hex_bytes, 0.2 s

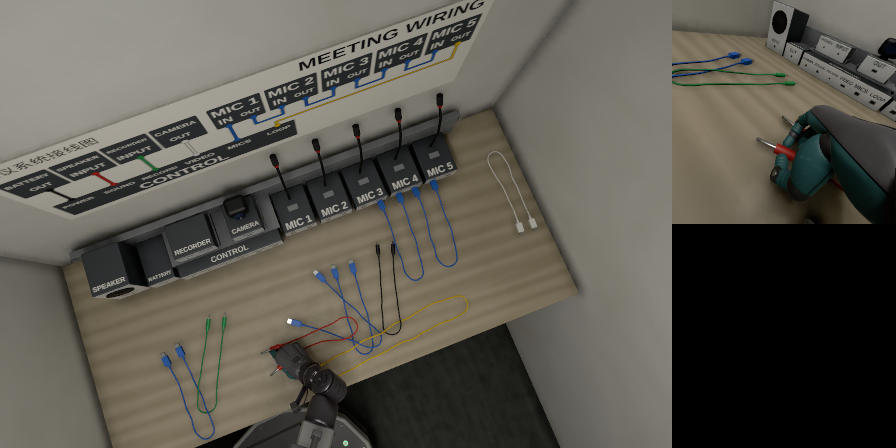R -156 1406 -147, -27 94 -22, -65 -1 76, 0, tips 18 35 106, 19 59 104, 7 32 75, -8 29 71, -17 29 62. Base. Camera 1404, 0 98 18, 100 0 0

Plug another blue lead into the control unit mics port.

800800800800800800FFF7FD7E680880081480D800800800800800800800800800800800800
